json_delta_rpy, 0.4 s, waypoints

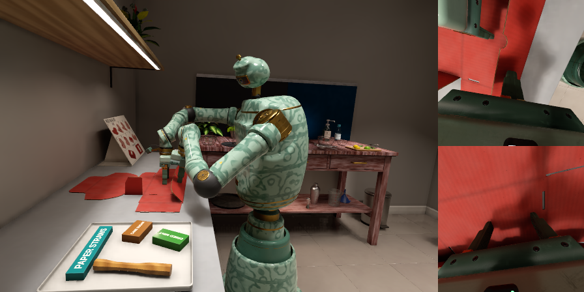R 487 -59 15, 1 0 -100, -1 -100 0, 80. L 416 55 49, 17 -14 -98, -99 1 -17, 0. Base. Camera 383 1104 384, -12 -98 -17, -99 11 5

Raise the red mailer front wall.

{"right": {"position": {"x": -2.0, "y": -0.5, "z": -9.3}, "rotation": {"roll": 0.1, "pitch": 0.6, "yaw": 0.4}}, "left": {"position": {"x": 6.7, "y": 0.6, "z": -23.6}, "rotation": {"roll": 0.2, "pitch": 0.5, "yaw": 0.3}}, "base": {"forward": -0.2, "left": 0.0, "turn_left": 0.0}}
